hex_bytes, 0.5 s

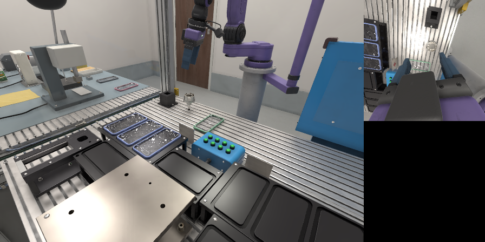R 28 161 723, -19 98 7, 36 0 93, 76. Camera 387, 0 51 86, 100 0 0

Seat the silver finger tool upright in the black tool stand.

7E18CEA156ED9CAB9D310
